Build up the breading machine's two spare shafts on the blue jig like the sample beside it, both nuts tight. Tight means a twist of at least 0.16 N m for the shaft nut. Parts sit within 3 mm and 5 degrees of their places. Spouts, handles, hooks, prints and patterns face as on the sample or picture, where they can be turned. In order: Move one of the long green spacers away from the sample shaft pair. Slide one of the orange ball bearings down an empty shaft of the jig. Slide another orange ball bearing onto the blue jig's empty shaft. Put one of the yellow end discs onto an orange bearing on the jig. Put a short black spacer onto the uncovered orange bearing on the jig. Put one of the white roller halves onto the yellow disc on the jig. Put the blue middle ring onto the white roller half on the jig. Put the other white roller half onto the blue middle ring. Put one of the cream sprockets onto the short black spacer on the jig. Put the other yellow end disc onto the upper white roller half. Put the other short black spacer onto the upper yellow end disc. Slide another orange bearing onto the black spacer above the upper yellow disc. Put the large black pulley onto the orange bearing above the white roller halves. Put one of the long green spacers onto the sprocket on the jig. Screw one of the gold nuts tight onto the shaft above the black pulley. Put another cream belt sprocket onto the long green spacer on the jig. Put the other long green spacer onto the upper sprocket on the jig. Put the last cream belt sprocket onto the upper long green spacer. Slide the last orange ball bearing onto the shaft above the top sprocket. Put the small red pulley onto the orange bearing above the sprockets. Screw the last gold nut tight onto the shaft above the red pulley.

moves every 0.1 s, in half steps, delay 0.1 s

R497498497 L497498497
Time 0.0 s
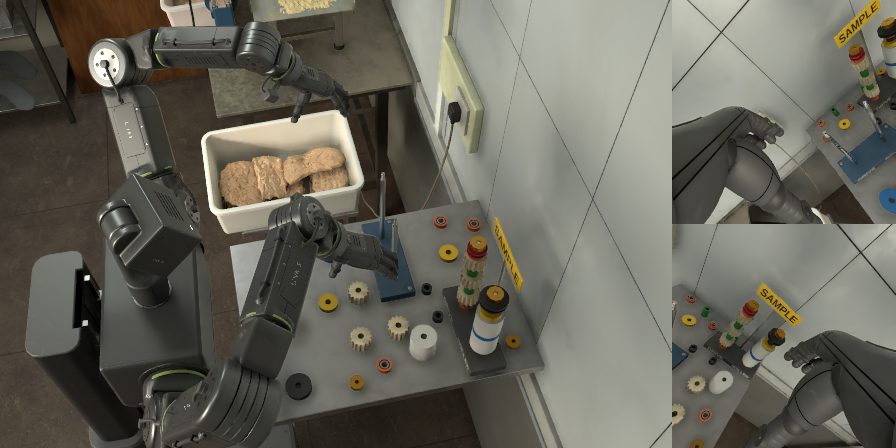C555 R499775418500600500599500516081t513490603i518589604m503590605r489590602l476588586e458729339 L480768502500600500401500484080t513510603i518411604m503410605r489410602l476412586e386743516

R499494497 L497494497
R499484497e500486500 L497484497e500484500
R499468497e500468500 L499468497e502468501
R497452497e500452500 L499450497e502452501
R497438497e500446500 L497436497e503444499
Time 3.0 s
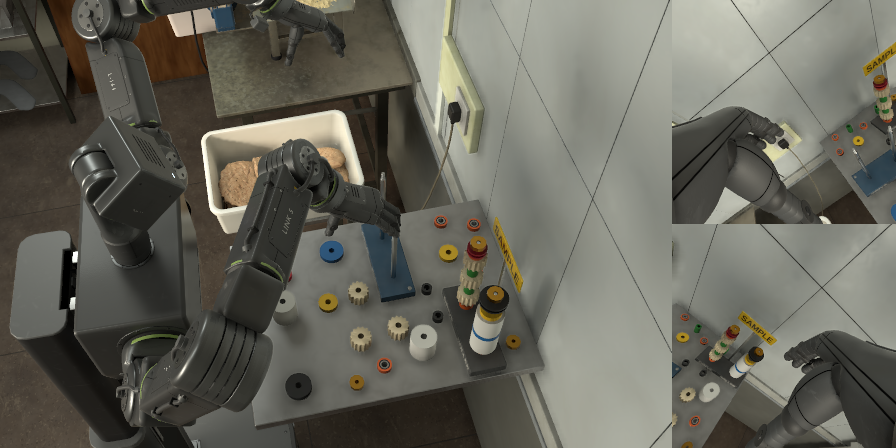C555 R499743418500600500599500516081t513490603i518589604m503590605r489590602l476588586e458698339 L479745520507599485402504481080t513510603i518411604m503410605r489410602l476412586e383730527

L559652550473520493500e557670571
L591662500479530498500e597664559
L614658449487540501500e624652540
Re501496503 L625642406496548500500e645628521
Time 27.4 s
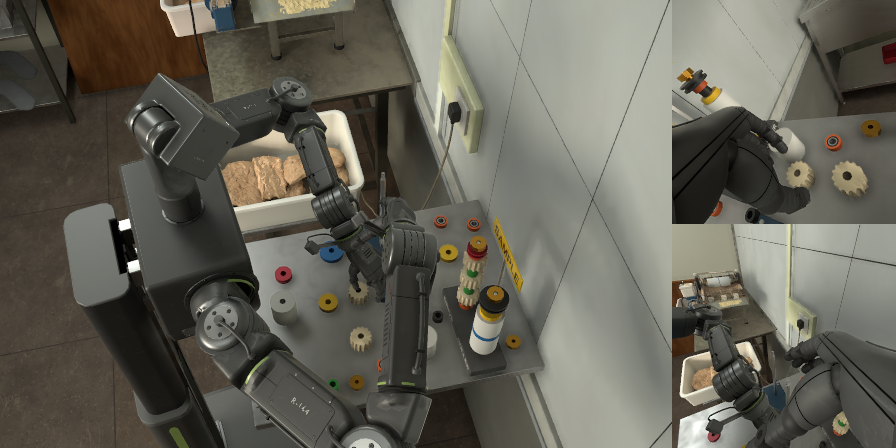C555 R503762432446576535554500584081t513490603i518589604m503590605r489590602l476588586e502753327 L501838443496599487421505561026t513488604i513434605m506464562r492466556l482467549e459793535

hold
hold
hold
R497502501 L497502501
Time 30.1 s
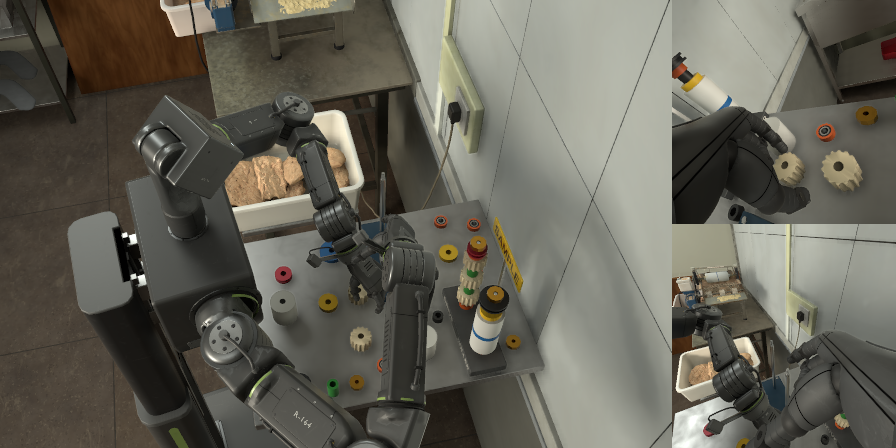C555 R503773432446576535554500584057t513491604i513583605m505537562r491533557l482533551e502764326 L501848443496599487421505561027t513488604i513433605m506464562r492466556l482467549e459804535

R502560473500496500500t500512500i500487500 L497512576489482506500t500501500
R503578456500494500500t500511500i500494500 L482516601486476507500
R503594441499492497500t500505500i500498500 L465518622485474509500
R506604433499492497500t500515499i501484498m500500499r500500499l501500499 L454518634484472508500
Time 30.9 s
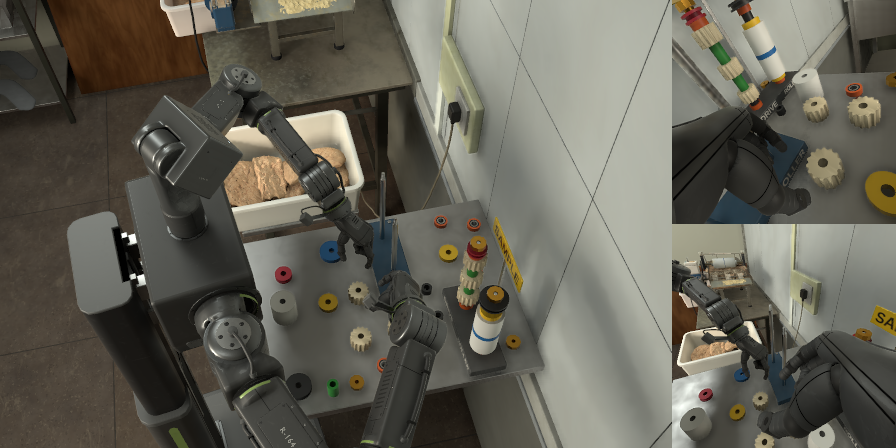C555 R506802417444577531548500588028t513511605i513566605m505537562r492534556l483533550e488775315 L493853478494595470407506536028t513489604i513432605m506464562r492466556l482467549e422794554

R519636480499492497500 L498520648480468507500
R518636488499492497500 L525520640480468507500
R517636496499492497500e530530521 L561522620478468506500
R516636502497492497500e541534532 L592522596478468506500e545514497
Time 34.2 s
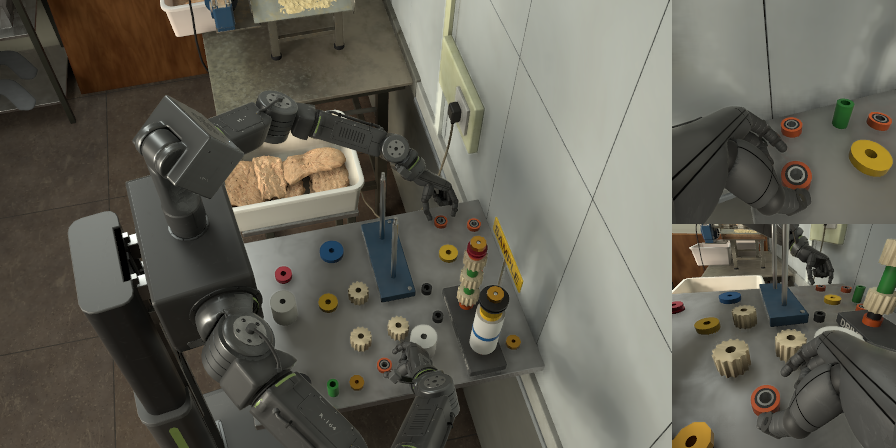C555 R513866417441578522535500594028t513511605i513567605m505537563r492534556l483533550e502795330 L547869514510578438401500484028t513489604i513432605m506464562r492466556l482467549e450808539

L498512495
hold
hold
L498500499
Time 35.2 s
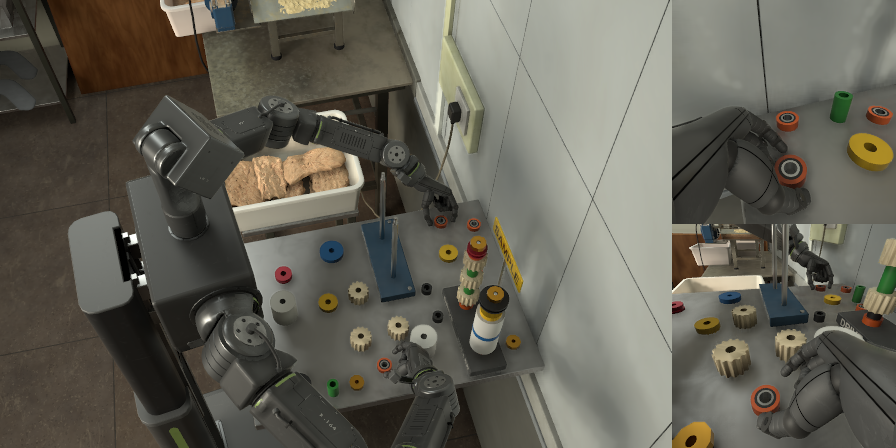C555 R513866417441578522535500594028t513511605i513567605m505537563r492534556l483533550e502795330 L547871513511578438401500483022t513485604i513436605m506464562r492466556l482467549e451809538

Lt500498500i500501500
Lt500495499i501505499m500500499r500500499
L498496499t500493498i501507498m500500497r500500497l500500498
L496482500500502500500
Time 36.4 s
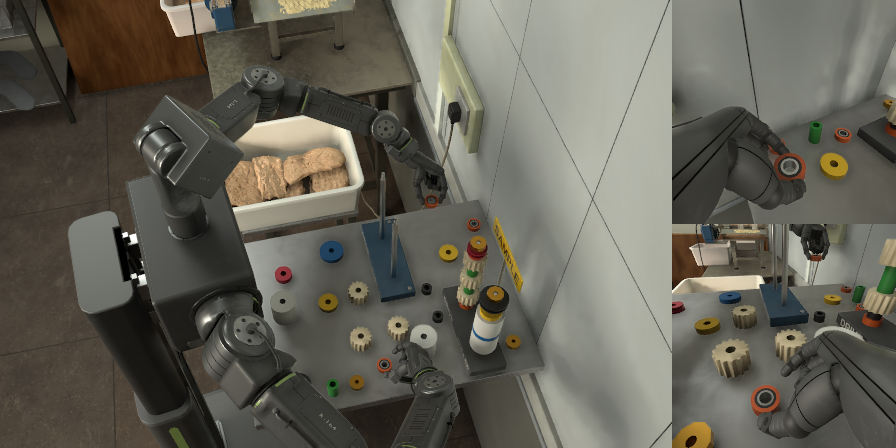C555 R513866417441578522535500594028t513511605i513567605m505537563r492534556l483533550e502795330 L537845512502578438400500498014t513479604i513441605m506463554r492466549l482466544e442793549

L440374488499526502500t501487497i501513497
L439376490499526502500i502513497r500499499
L440376495499526502500t501486497i502514497r500499499
L440378495498526499500
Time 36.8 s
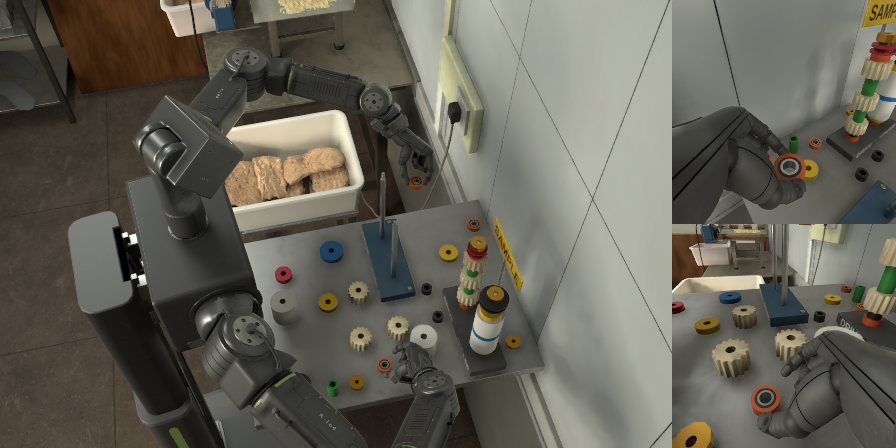C555 R513866417441578522535500594028t513511605i513567605m505537563r492534556l483533550e502795330 L527825510493578438401500511014t513479604i513442605m506462553r492465548l482465543e434785553

L439380490498528499500
L444392477498528499500
L451408462499528502500e494468504
L458438450499524502500
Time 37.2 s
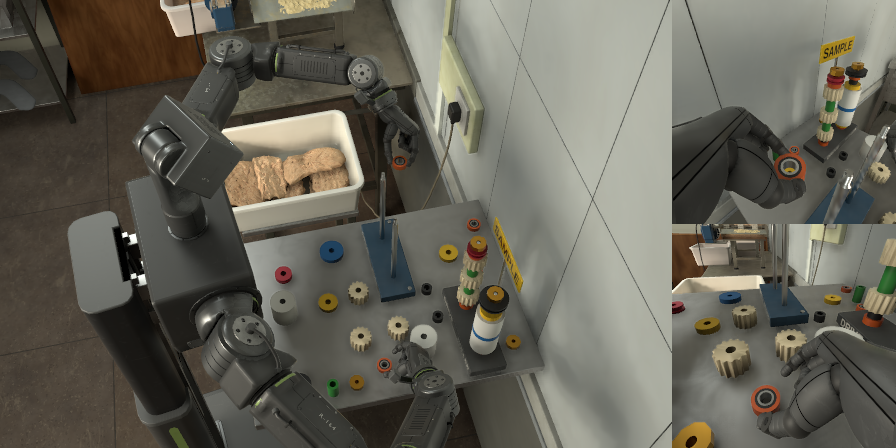C555 R513866417441578522535500594028t513511605i513567605m505537563r492534556l483533550e502795330 L518807508484578439403500526014t513479604i512442605m506462553r492464547l482465543e430780555

L462466445499520502500
L464492455500514500500
L470502468
L479504483t501489497i502512497
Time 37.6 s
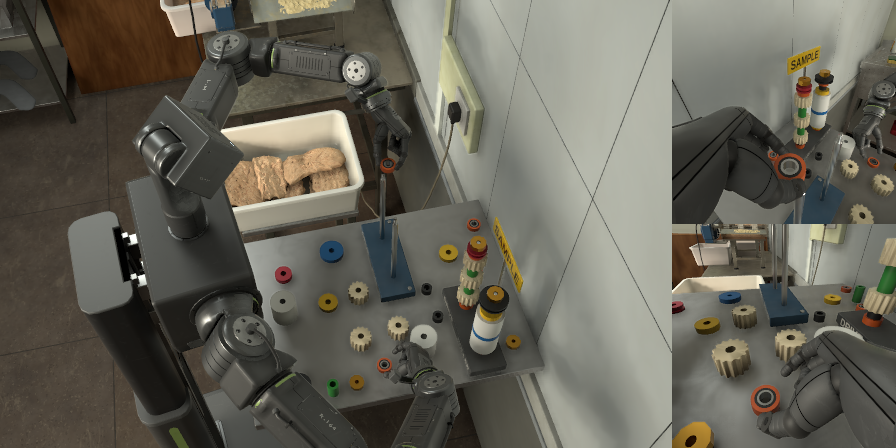C555 R513866417441578522535500594028t513511605i513567605m505537563r492534556l483533550e502795330 L512804500479578441406500534014t513479604i512442605m506462553r492464547l482465543e429778555

Lt500493498i501508498
Lt501495499i501506499
L498500499m500500501r500500501
Ll500500501
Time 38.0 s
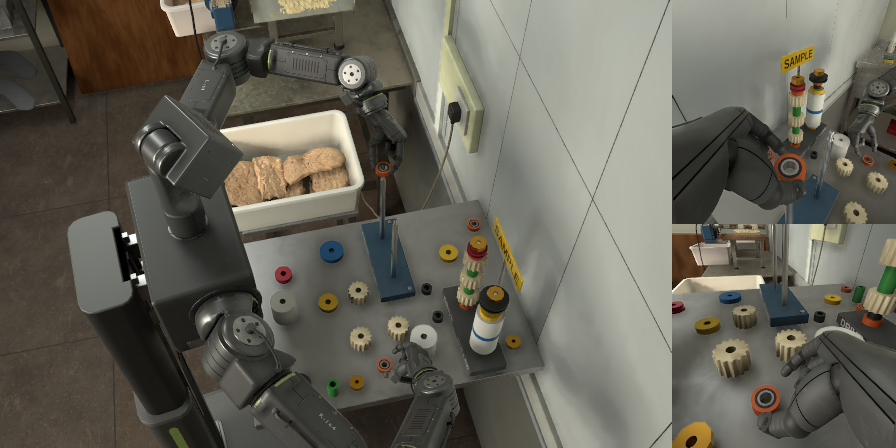C555 R513866417441578522535500594028t513511605i513567605m505537563r492534556l483533550e502795330 L511804499478578441406500535015t513480604i513441605m506462553r492464548l482465543e428778556

hold
R493504501 L498500499500502500500t501489498i501510498m500500501
R483512504 L497504501t501484496i502515496
R479520504502500501500 L497508501m500500499r500500499l501500499
R481522505 L497514501t501484496i502517495
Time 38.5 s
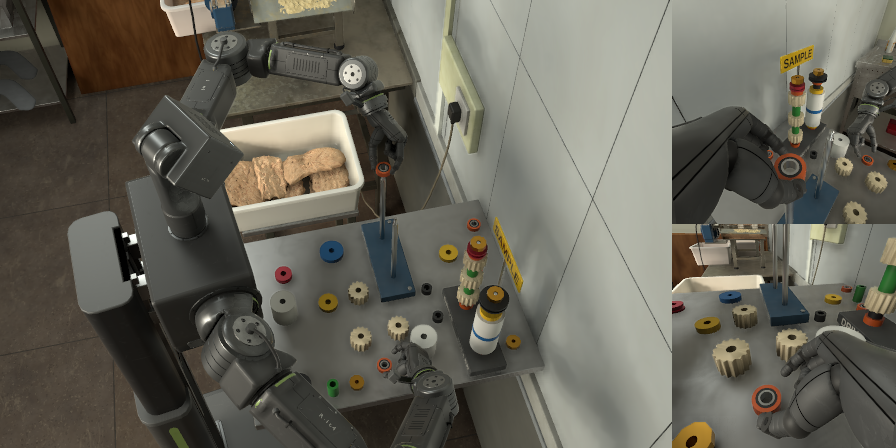C555 R512868418441578522535500594028t513511605i513567605m505537563r492534556l483533550e502796330 L511805499478578441407500536014t513479604i513442605m506463554r492464548l482465544e428778556

R488518504 L497520501
R493512501 L498526499r499499499
R496508500 L498530499
L498532499
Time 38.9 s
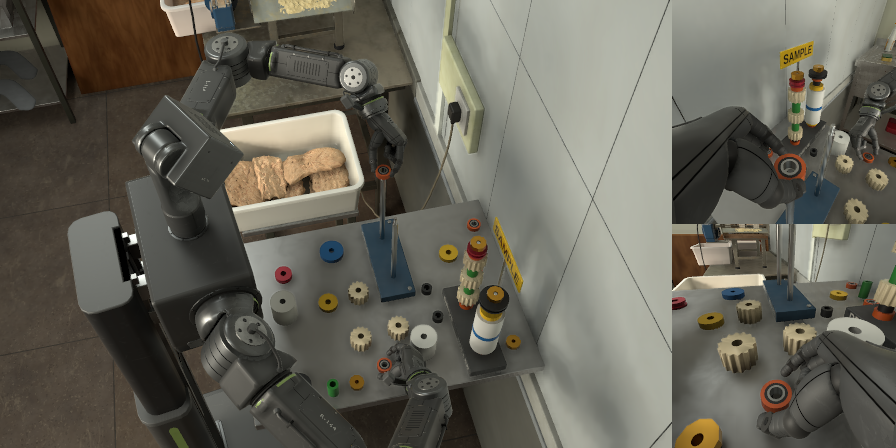C555 R510870418441577523535500594028t513511605i513567605m505537563r492534556l483533550e501798330 L511808500478578441407500536014t513479604i512442605m506463553r491464547l482465543e428780555

L498526499
hold
Lt500480494i504520494
Lt498477492i504523492
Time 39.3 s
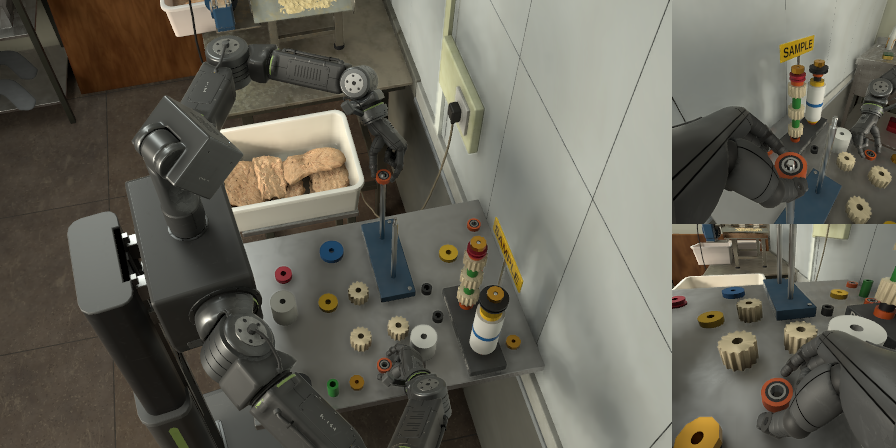C555 R510871418441578523535500594028t513511605i513567605m505537563r492534556l483533550e501798331 L511811499478578441407500536014t516479604i512442605m506463553r491464547l482465543e428781555

Lt499473491i504526490
Lt499471488i503529487
Lt499476492i504524491
L498500499t499492498i502508498
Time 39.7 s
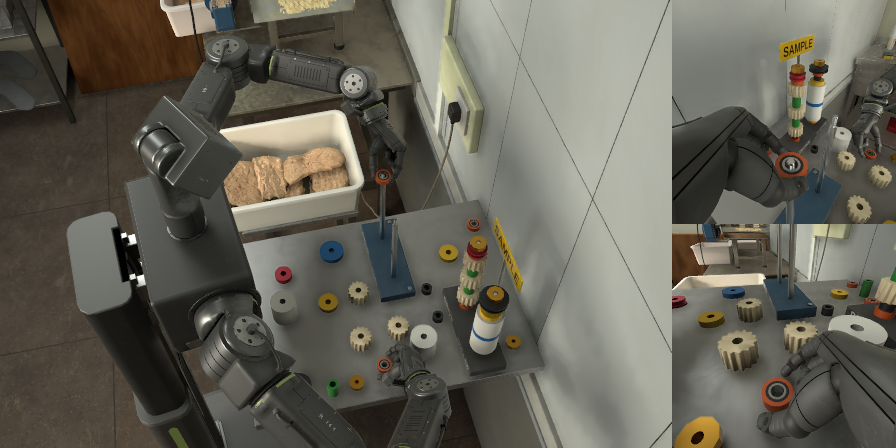C555 R510871418441577523535500594028t513511605i513567605m505537563r492534556l483533550e502798331 L511811500478578441407500536013t516478604i513443605m506463553r491464547l482465543e428781555

L498492499t500501500i500499500
L498484499t500501500i499498500
L499478502t500501500i500498500
Lt500501500i500498500
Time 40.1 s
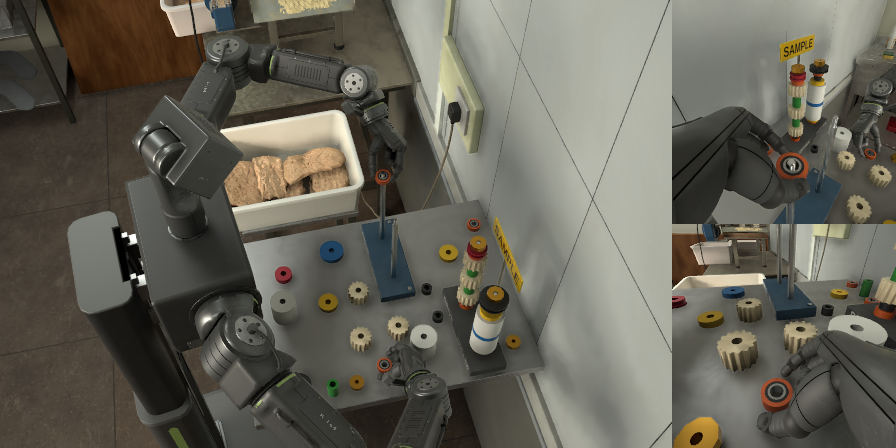C555 R510871418441577522535500594028t513511605i513567605m505537563r492534556l483533550e501798331 L511810500478578441407500536017t516481605i514440605m506463553r491464547l482465543e428780555

L498488499t500503500i500497500
Lt499503500m500501502r500500501l500500501
Lt498503500i499498500m500500505r500502505l501502502
Lm500501506r500501503l500501504
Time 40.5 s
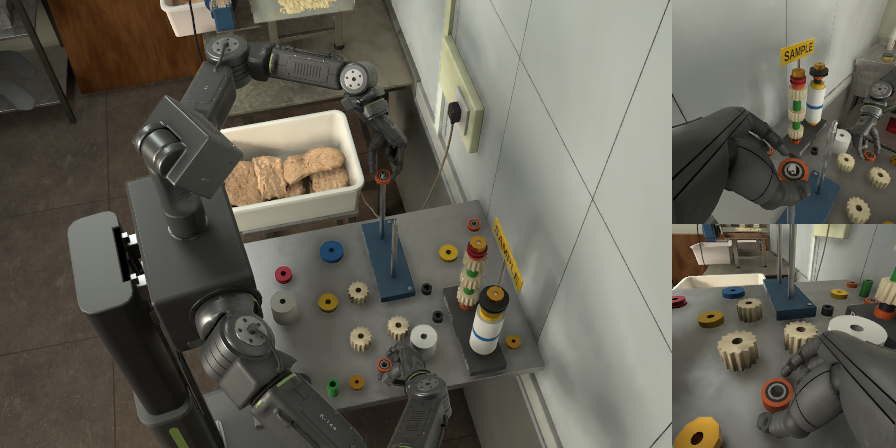C555 R510871418441578522535500594028t513511605i513567605m505537563r492534556l483533550e501798331 L511809500478578441407500536021t516484605i514437605m506463554r491464548l482465543e428780555

Lt498501500m500500505r501502503l500501503
Lt498494500i500505500m500500505r500501505l500501505
L498500499t499490500i500511500
Lt499494499i500505499m500500501r500500503
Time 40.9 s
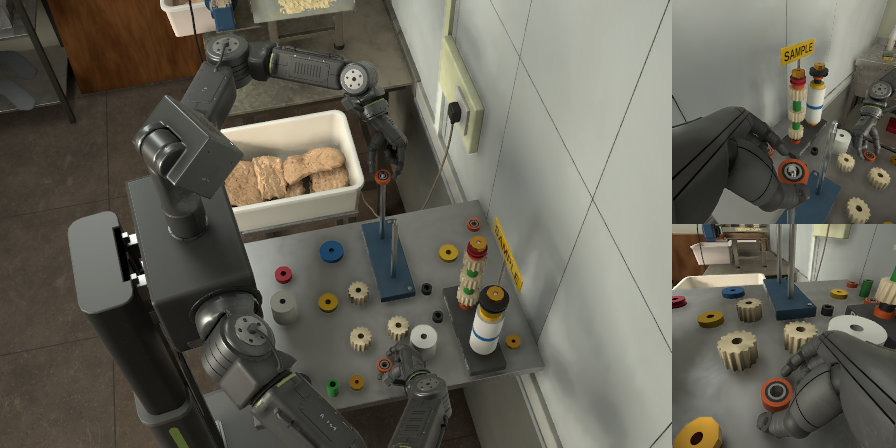C555 R510871418441577522535500594028t513511605i513567605m505537563r492534556l483533550e501798331 L511808500478578441407500536018t513482605i513439605m506463561r492466554l482468549e428780555

L497502501t501482495i502516495m500500498r500500499l500499499
Lt500490497i501507497r500500498
Lt500494499i500504500m500500498r500500498l501500498
L498502499t499495499i500505499m500500498l501500498
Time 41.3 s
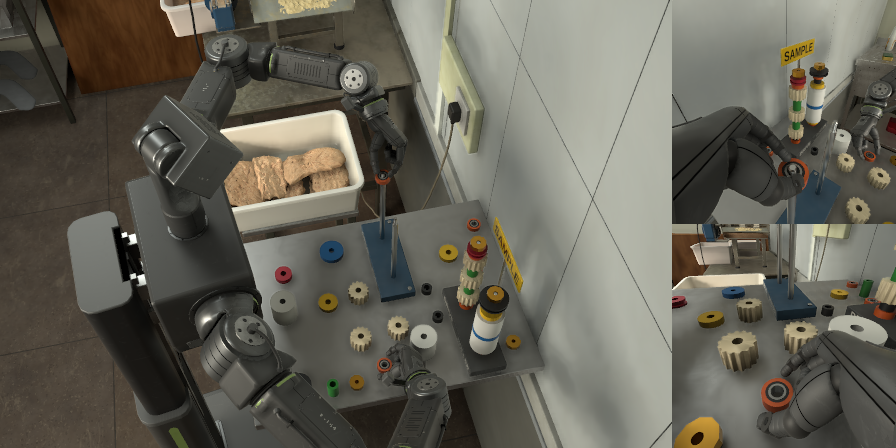C555 R510871418441578522535500594028t513511605i513567605m505537563r492534556l483533550e501798331 L511809500478578441407500536007t514475604i513446604m506463560r492466554l482467549e428780555

L498506499499500497500t500493499i501506499r500499499
L498512499498500495500t499492498i501507498
L496518498498500495500t499491497i501508497
L496524498497500492500t499490497i501509497r500500499
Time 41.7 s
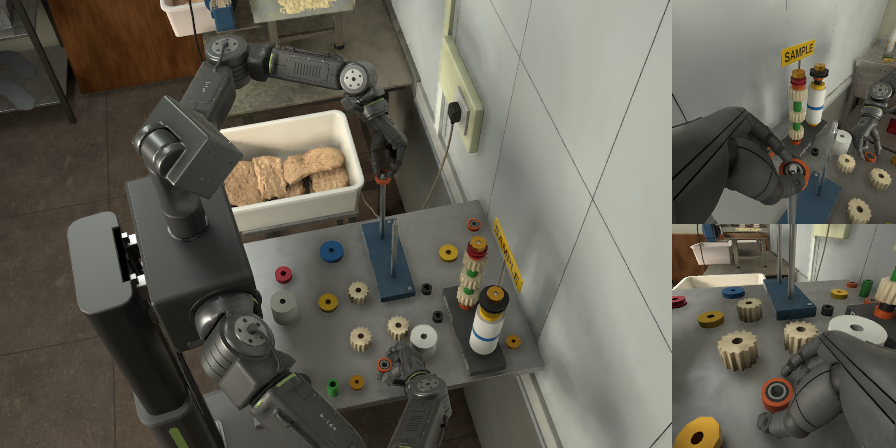C555 R510871418441578522535500594028t513511605i513567605m505537563r492534556l483533550e501798331 L512809500479578441407502535007t516475604i514447604m506463559r492466552l482467547e428781555

L496530498497500492500t498488496i501510497m500500499
L496532498497500490500t498487496i501511497
L496534498497500490500t498486495i502512496l500499499
L497530497497500492500t498485495i502514495r500500499
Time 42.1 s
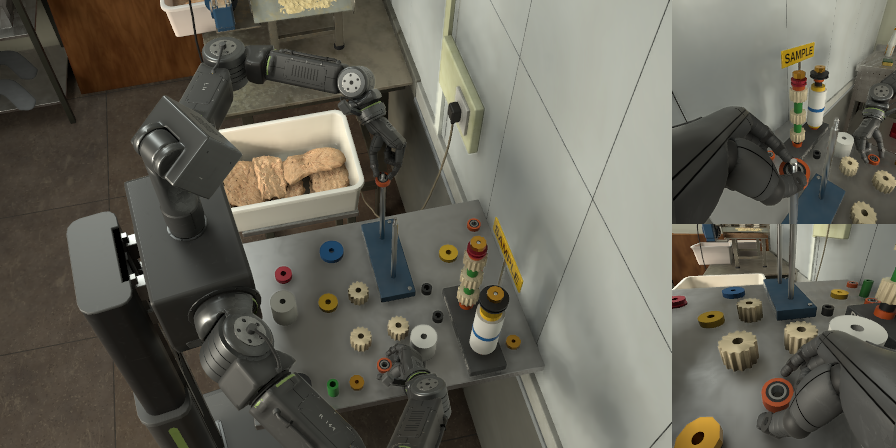C555 R510871418441578522535500594028t513511605i513567605m505537563r492534556l483533550e502798331 L511812500483578439407507535007t517475604i513447604m506463558r492466552l482467547e426782556

hold
Lt498483494i502516494m500500499
Lt498482494i502517494r500499499
Lt498480493i502518493l500500499
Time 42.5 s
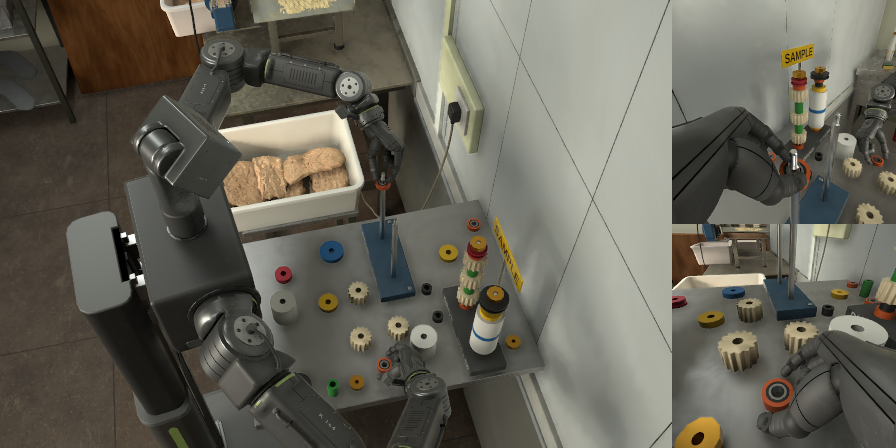C555 R510871418441578522535500594028t513511605i513567605m505537563r492534556l483533550e502798331 L511814501485577438407510535007t517475604i514447604m506463557r492466551l482466546e425783556

Lt499479492m500500499
L497512497t499478491i504519492
L497520497t499477490i504520491r500500499
L498530495t499476490i502522490m500500499
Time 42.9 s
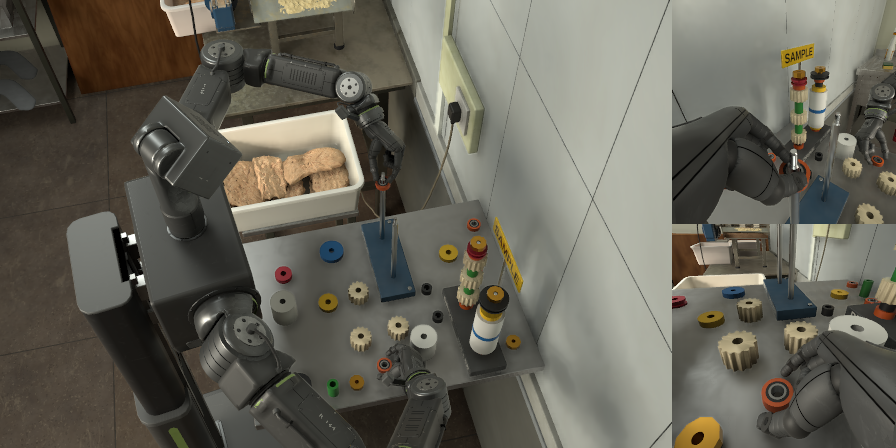C555 R510871418441578522535500594028t513511605i513567605m505537563r492534556l483533550e502798331 L511814501485577438407510535007t516475604i517447605m506463556r492465550l482466545e425783556

L497542490e505508498
L498556488501500503500t499475489i495523489l500500499
L499574491504500506500t500474489i497524488
L500592494504500510500t500473488i499526487m500499499r500500499
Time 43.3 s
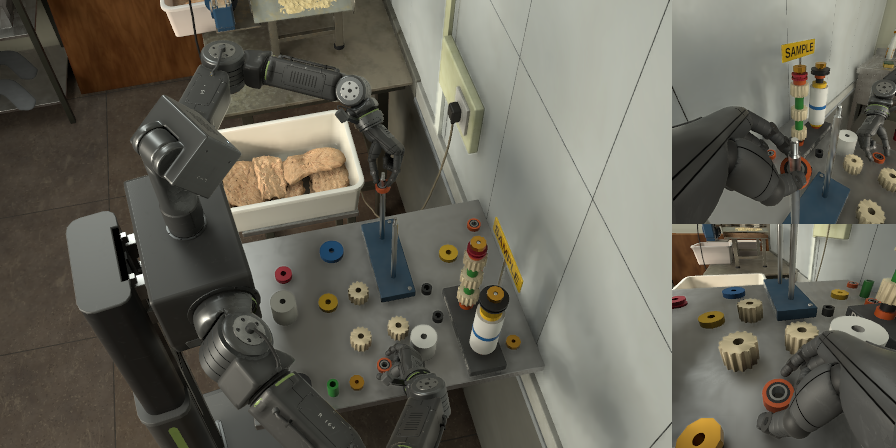C555 R510871418441578522535500594028t513511605i513567605m505537563r492534556l483533550e502798331 L511819501485577438407510535006t516474604i517447605m506463555r492465549l482466545e426785555

L500612496505500513500t500472487
L499628497507500516500t500470486i504528486
L497640497
L497644497t499469484i504529484m500500499r499499499l500499499e527550483
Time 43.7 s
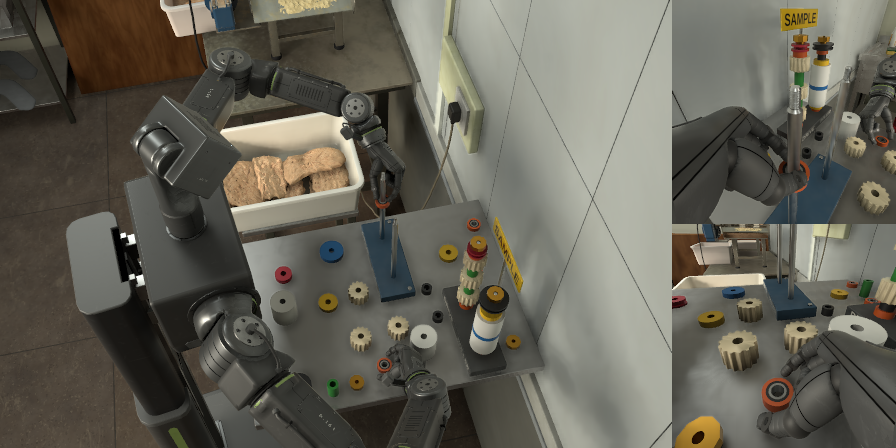C555 R510871418441578522535500594028t513511605i513567605m505537563r492534556l483533550e502798331 L512835500479577440406502535007t518475604i514447604m506462555r492465549l482466544e430791553

L495640496t499470486i504527486
L495634496t498472487i504525487m500500498r500499499
L495616496t498473488i503524488
L495596496t498474488i503523489r500500499
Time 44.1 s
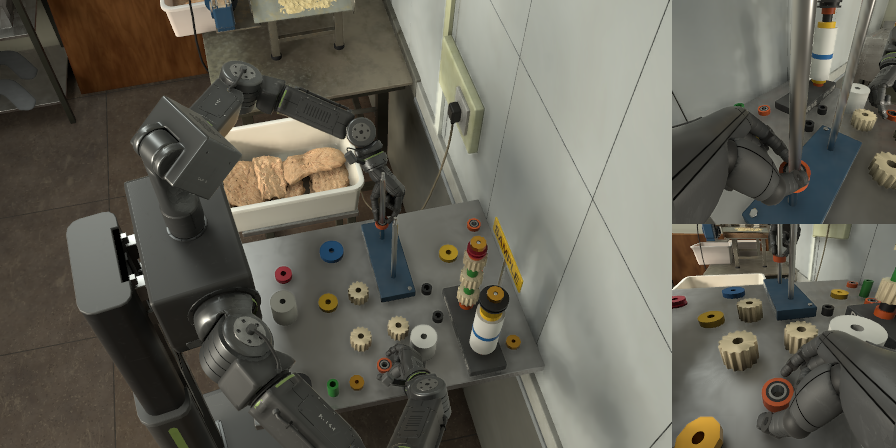C555 R510871418441578522535500594028t513511605i513567605m505537563r492534556l483533550e502798331 L512857500478577440406501535007t519475604i514448604m506462553r492464548l481465543e433799550

L493570497t497474489
L493550495
L495532496
hold
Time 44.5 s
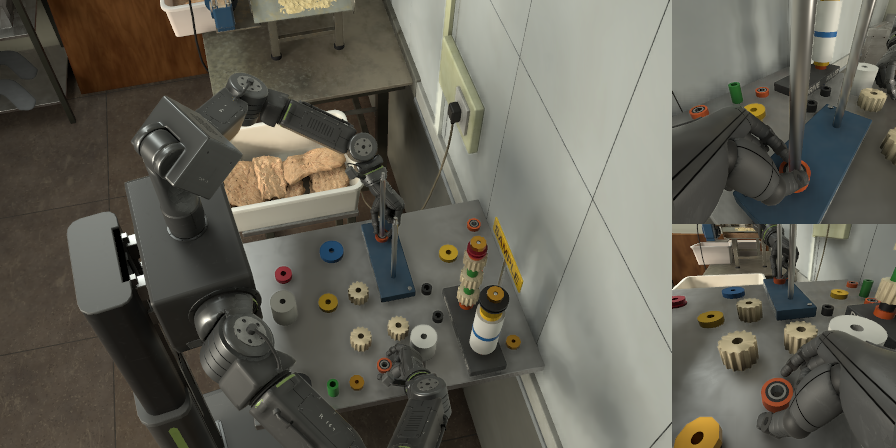C555 R510871418441578522535500594028t513511605i513567605m505537563r492534556l483533550e502798331 L512864500478577440406501535008t519476604i515448604m506462552r491464547l481465543e434802549

Lt498472488
hold
hold
Rt500507500i500495500 L493514497t498475490i502519492m500500501
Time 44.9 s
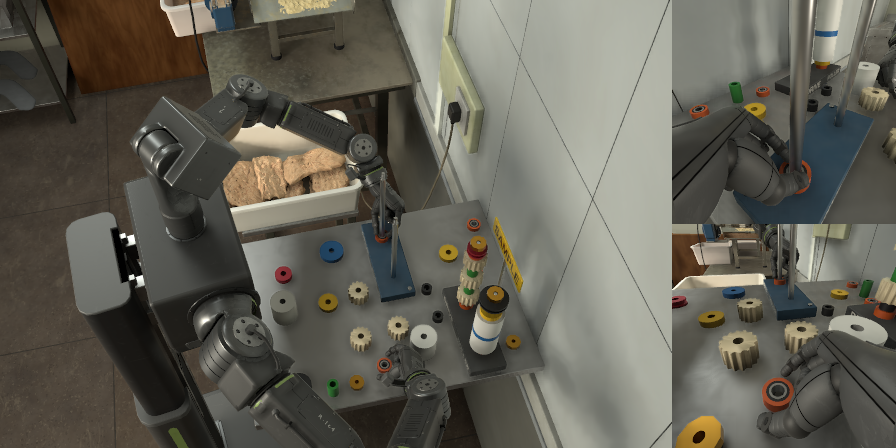C555 R510871418441578523535500594028t513511605i513567605m505537563r492534556l483533550e502798331 L512864500479577440406501535008t518476604i515449604m506462552r491464547l481465543e434803549

R500500500t500512500i500489500 L493506497t496491497i500504499m499501504r500500501l501501503
Rt500512500i500488500 L493502495t494511500i498485502m499502507r500502506l501503504
Rt500504499i500497499r500500499 L493498495t494519500i497478501m500500505r500501505l500501504
R498500499t500508498i501493498m500500498r500500498l500500498 L494496498t495522500i497475501m500500505
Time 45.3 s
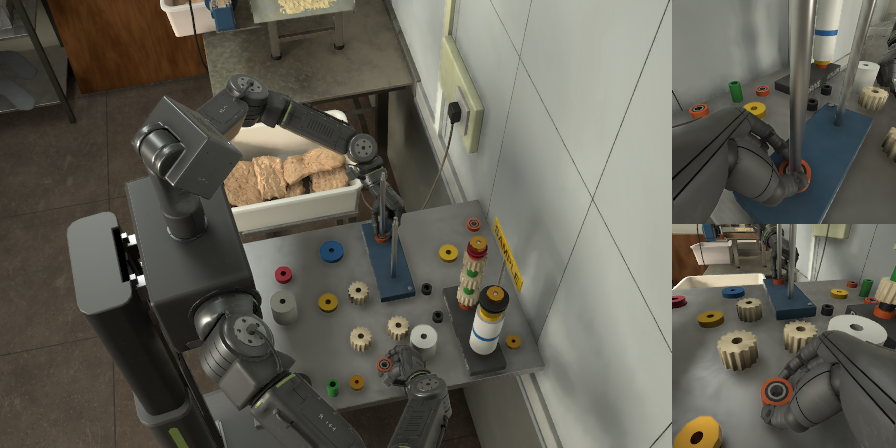C555 R510871418441577522535500594015t513520605i513559606m505537562r492534556l483533550e501798331 L512864500478578441406500535011t517477604i515443605m505464558r492466551l482467546e433802549

R498498499t501514496i502487497m500500497r500500497 L496492500t495521499i498487499m500500504r500500502l500500501
R496482500i502487497l500500498 L498486514t499506500i499497500m500500503l500500501
R496460500t501514497i501486497m500500497r500500498l501500498 L500484532t501499500i500502500r500500502l501500501
R493430508r500500498 L486482550503498499500t501496501r500500502l501500501
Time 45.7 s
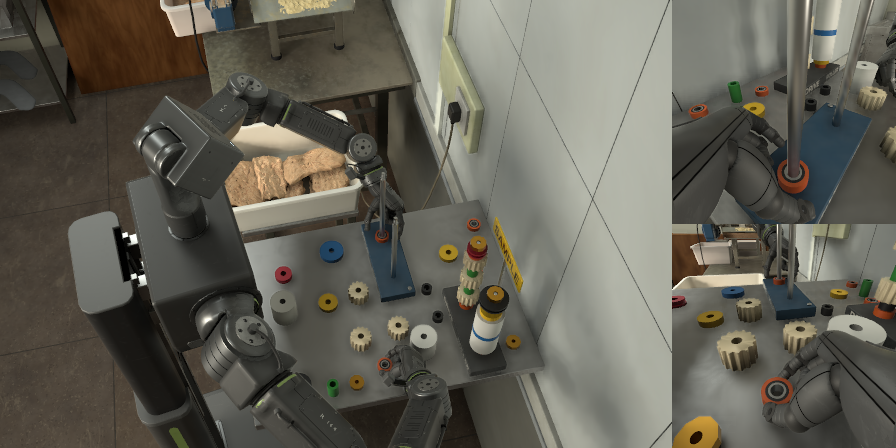C555 R510870418441578522535500594014t513521604i513559605m505537560r492534553l482533548e501797330 L512863501478578441406500535042t512499604i512425605m505464562r492466553l482467548e433801549

R492406519t501514496m500500497r500500498l501500498e505452487 L468480558505496498500l500500501
R494388536500502500500r500500498l500500498 L441482549508496497500l500500501
R496376552 L422484531510496497500l500500501e427458524
R500376569m500500498r500500498l500500498 L412486494510498496500e426456522
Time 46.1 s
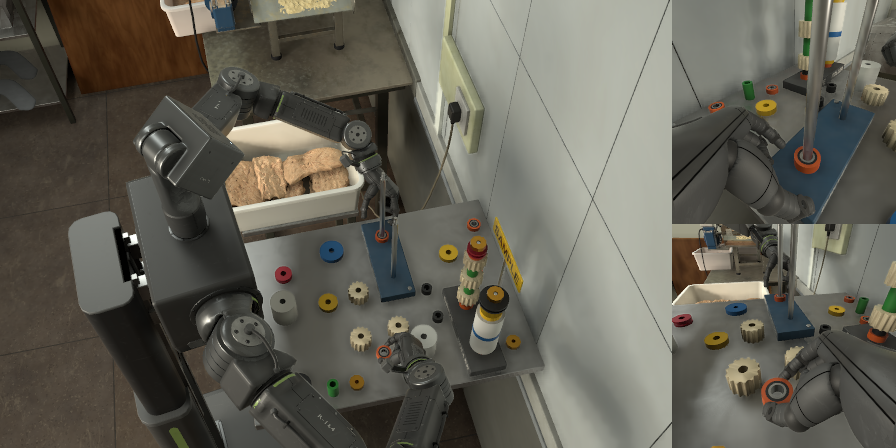C555 R510855422441578523536500593013t513522604i512559605m505537556r492534551l483533546e502789328 L506860510480580443406500533038t512495605i513427605m505463562r492466555l482467549e424797553

R507378578 L410488457512498496500
R512384587 L415492422512500496500
R514386588m500501498r500501498l500501499 L423492397512502496500
R514386588 L434494382510502496500
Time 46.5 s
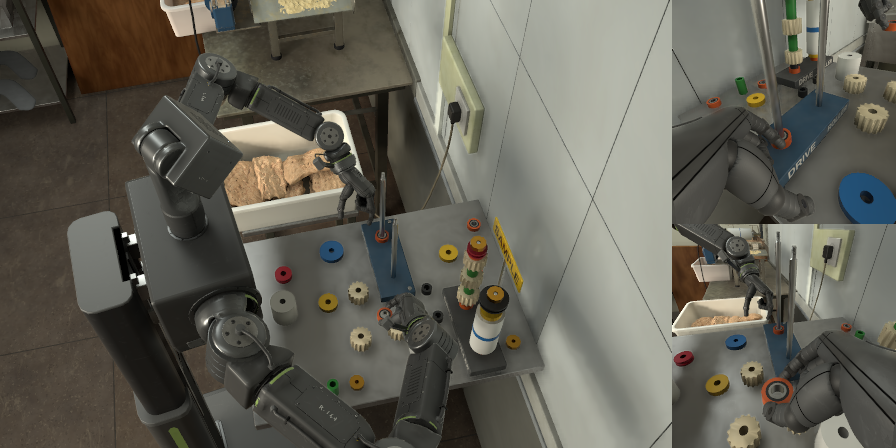C555 R511835435441578522536500593013t513522604i512559605m505537555r492533549l483533544e510782335 L492859503482584449405500532037t512495605i513427605m505463562r492466555l482467550e414791555

R513384585e546448566 L442494373510504496500
R512382587 L452498368510504496500
R510386586r499501499l500501499 L462502366510504496500
R511404589 L474510373510502496500
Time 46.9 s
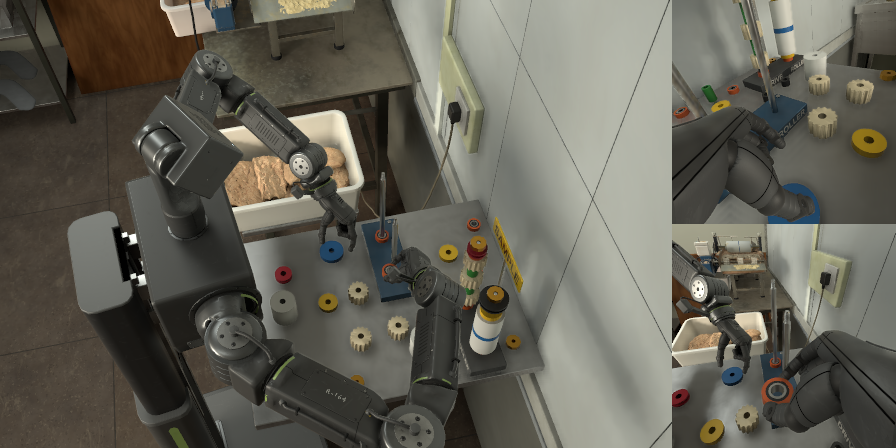C555 R514814451441578522536500593014t513522604i512559605m505538553r492535548l482534543e517774346 L482859481483588456406499535037t512495605i513427605m505463562r492466555l482467550e416793555

R512426591502498501500 L484516385509502495500
R509464588 L493522406509500495500
R508492581e523492581 L496526425507500494500
R505512562e517500565 L498526447
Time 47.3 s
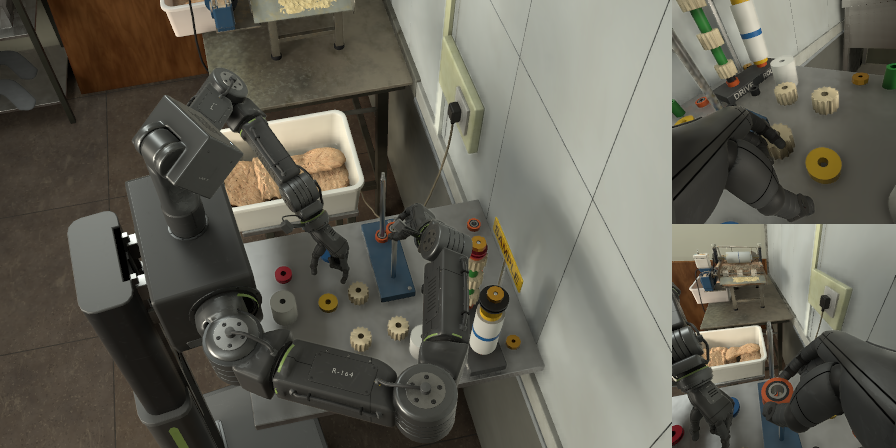C555 R516805464441577522535500594014t513522604i512559605m505538553r491535547l482535543e522770360 L480862466484590460406499535037t512495605i513427605m505463562r492466555l482467550e423805550

R503516545 L497524466
R501510524 L496516483
R498506510 L497510492
hold
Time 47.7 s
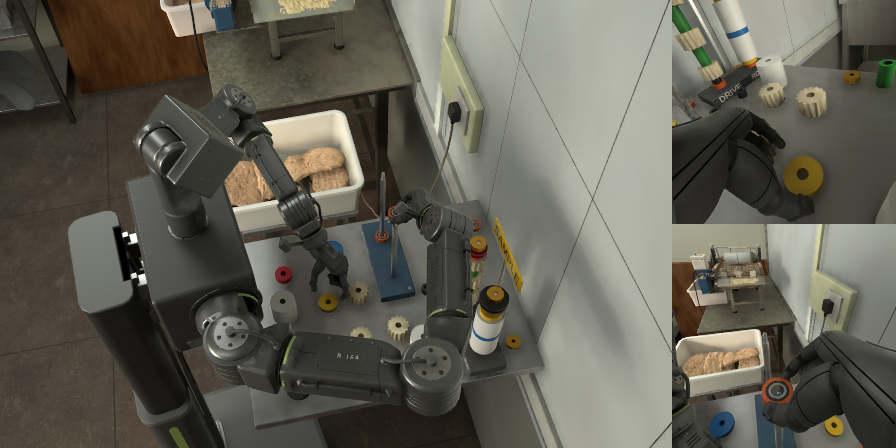C555 R517807472440577522535500594014t513522604i512559605m505538553r491535547l482535543e524770366 L480866460486591461406500535037t512495605i513427605m505463562r492466555l482467550e425810547

hold
hold
hold
Ri503485496r500501500
hold
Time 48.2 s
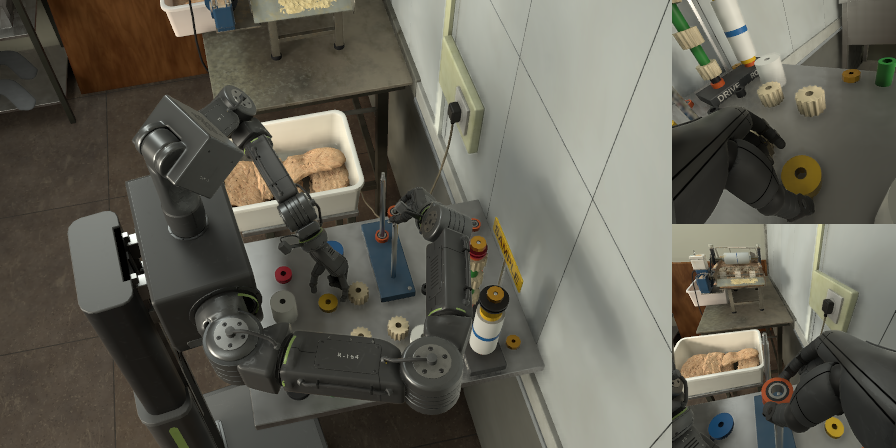C555 R517807472441577522535500594014t513522604i512559605m505538553r491535547l482535543e524771366 L480866460486591461406500535037t512495605i513427605m505463562r492466555l482467550e425810547

R500500496
hold
hold
hold
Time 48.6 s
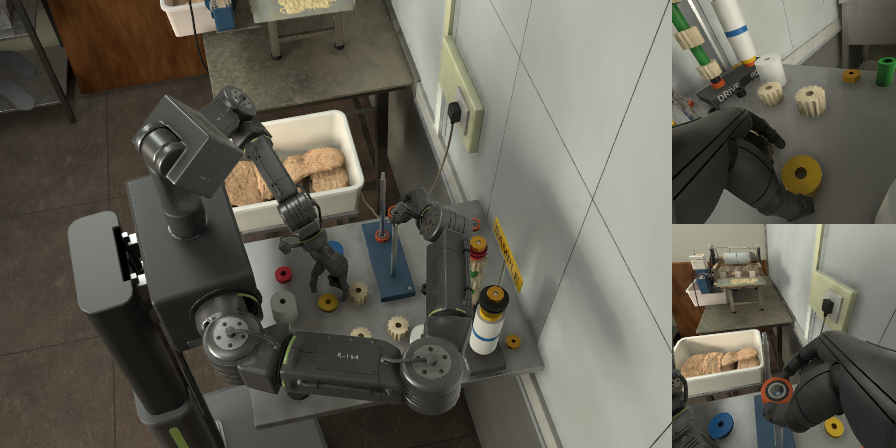C555 R517807471441577522535500594014t513522604i513559605m505538553r491536547l482535543e523771366 L480866460486591461406500535037t512495605i513427605m505463562r492466555l482467550e425810547

R496498498
hold
Rt501517495i502482494 L497500497
R499500497t503527489i504472488l500500501 L497508492502500501500
R499504497499500497500t504532486i505468485 L495518487
R501510498t504533486i506468485 L495524487
